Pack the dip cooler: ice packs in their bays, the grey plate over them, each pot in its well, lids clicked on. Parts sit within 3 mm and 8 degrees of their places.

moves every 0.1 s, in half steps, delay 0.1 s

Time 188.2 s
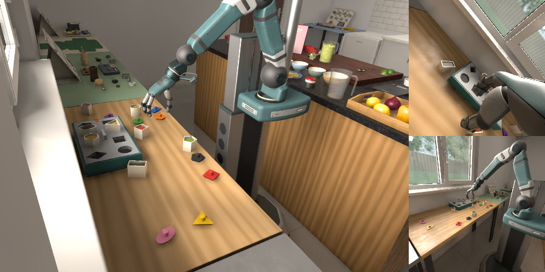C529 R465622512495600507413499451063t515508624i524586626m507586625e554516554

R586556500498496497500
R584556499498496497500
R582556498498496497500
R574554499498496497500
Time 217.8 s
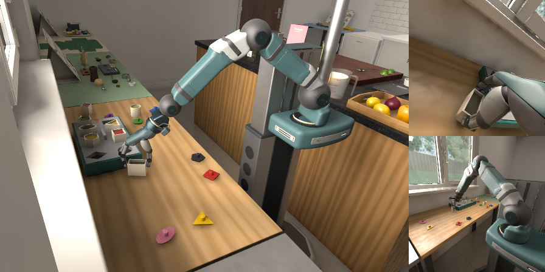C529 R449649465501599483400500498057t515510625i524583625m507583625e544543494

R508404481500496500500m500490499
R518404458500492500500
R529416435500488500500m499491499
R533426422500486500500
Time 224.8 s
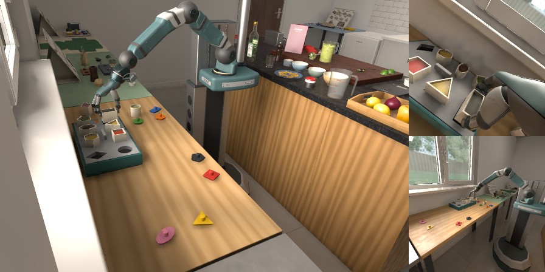C529 R405638542507599487411500454057t515509624i524581626m506581625e485542613

hold
hold
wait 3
R500504500501498502500
R500510500
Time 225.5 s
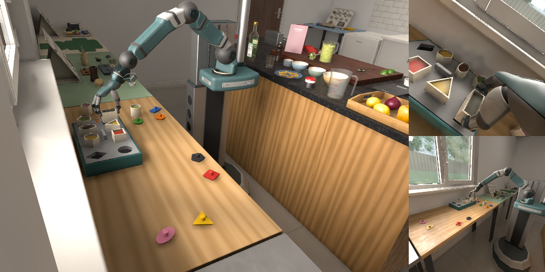C529 R405638542507599487411500454057t516509624i523581625m506581625e485542614

R500514500501498502500
R500516500
R500518500
R500518500
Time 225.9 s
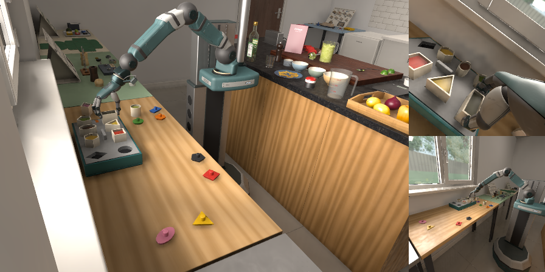C529 R405640542506599487412499452057t516509624i523581625m506581625e485543613

R500510500
hold
hold
R500502500t500513499i500494499m500494498
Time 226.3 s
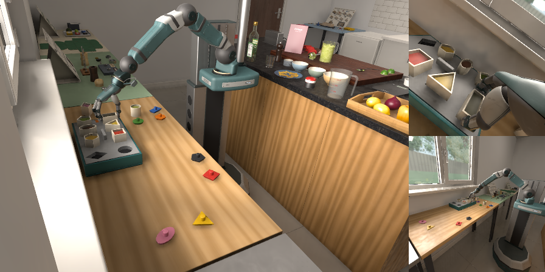C529 R405643542506599487412499452057t516509624i524581625m506581625e484544612

Rt500504500i500498500m500498500
Rt500499500i500501500m500501500
Rt500497500i500503500m500503500
Rt500495500i500505500m500505500
Rt500494500i500508500m500508500
Rt500497500i500506500m500506500
Ri500503500
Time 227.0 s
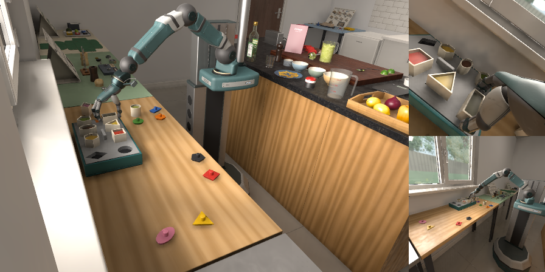C529 R405643542506599488412499452071t516503624i524589625m506588625e484544612

Rt499501500
hold
R500496500
R500478500
R502460506
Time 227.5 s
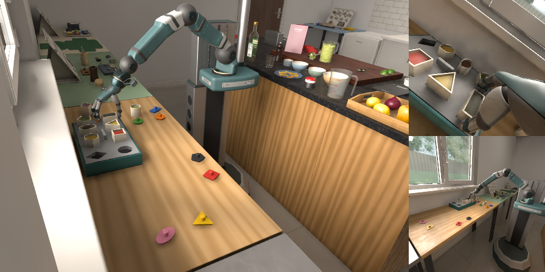C529 R405642542506599488412500452072t515503624i524590625m506590625e484544612

R513452530504496502500
R526454558509492506500t500504500i500496500m500496500
R535468582512490506500t500505500i500498500m500498500
R540486593513488508500t500503500i500497500m500497500
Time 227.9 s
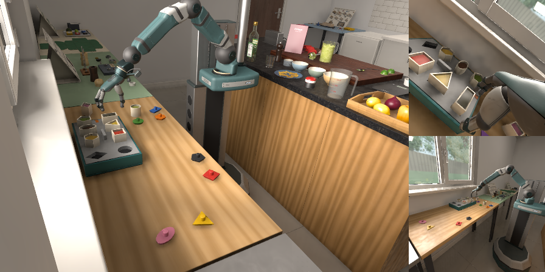C529 R409633550504600491414499449068t515505624i524588625m506588625e488536617

R541496597514488509500t500506500i500497500m500497500
R541500600516488508500t501500500i500499500m500499500
R541504600516488508500t500499500
R541510597515490506500
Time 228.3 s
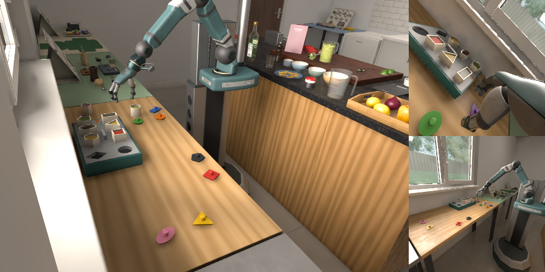C529 R418632571497600502419499441062t515509624i524586625m506586625e497526628

R535530586512492506500
R528548569509494506500
R513552540507496502500
R504546515
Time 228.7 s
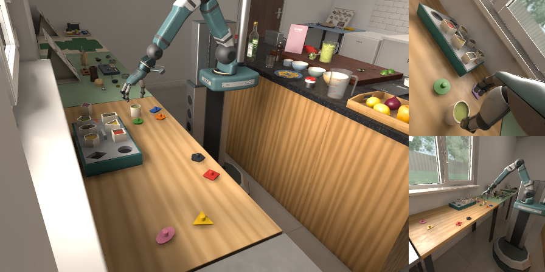C529 R425639588492599509422499437064t515507624i524586625m506586625e501521634

R501528504
hold
hold
hold
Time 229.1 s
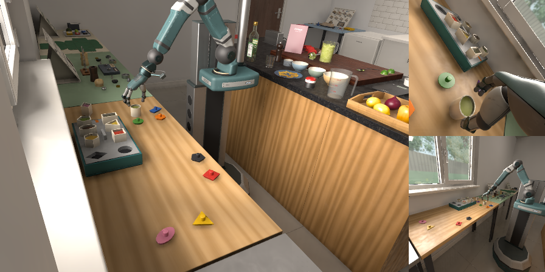C529 R425644589492599510423500437064t515507624i524586625m506586625e498523633

hold
R497516500
R498532501t500505500i500495500m500495500
R500540500
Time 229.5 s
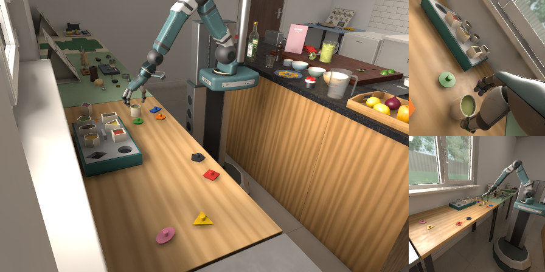C529 R425646589493599510422500437064t515507624i524586625m506586625e497524632

R500536500t500505500i500495500m500495500
R500520500t500504500i500495500m500495500
R500506500t500504500i500495500m500495500
Rt500504500i500495500m500495500
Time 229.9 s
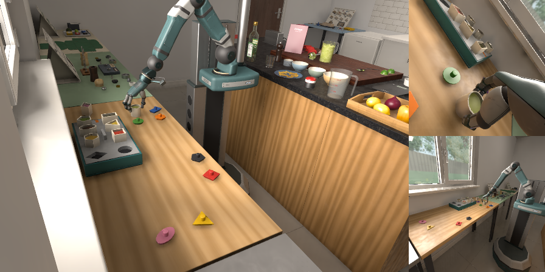C529 R425652589493599510422501437051t515513624i524579625m506579625e493527630

Rt500504500i500495500m500495500
Rt500501500i500499500m500500501
Rt500507499i500498499m500498499
Rt501513498i499495499m500496498
R500496500t501516498i499493499m500493498
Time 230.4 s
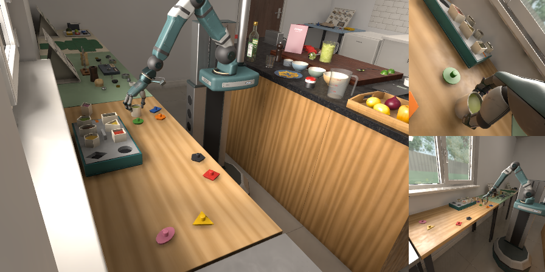C529 R425652589492599510422500437048t515514624i524577625m506577626e493527630

R500480493500498500500
R502458483500496500500t501516498i499491499m500492499
R505436461500492500500
R508420441498488501500
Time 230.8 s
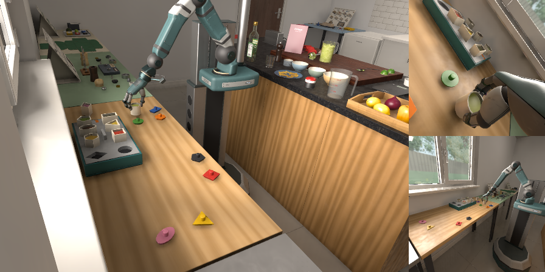C529 R425648587492599510423500436045t515516624i524577625m506577625e495525631

R508416428500486500500m500492498
R509418423500486500500
R509418420500486500500
R511418419500486500500
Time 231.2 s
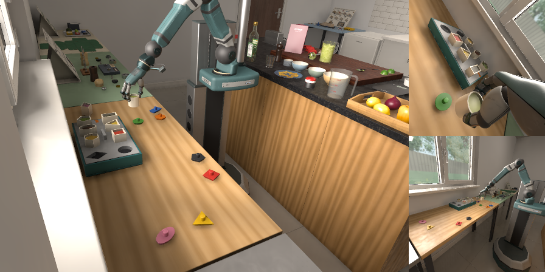C529 R426631573491599509430500429045t515516624i524576625m506576625e503521631

R512420420500488500500
R512420420500488500500
R512420420500488500500
R510424424500490500500
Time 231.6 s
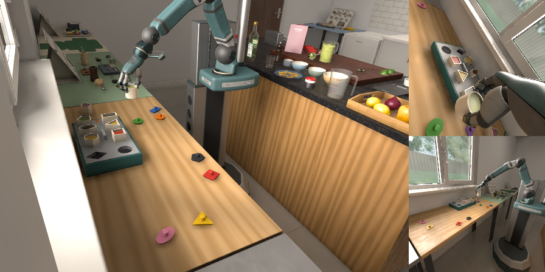C529 R428613556490599508437500422045t515516624i524576625m506576625e507520629

R508442441498492501500
R506460458498494501500
R505478476
hold
